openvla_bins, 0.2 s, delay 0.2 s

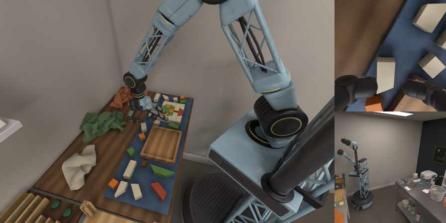R -133 53 877, 3 74 67, 97 -18 15, 31, tips 0 -28 158, 30 125 157, 0 26 161, -30 125 157. Camera 687, 3 -76 -65

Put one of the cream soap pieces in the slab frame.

127 136 131 128 129 129 52 128 128 128 128 128 128 128 128 128 128 128 128
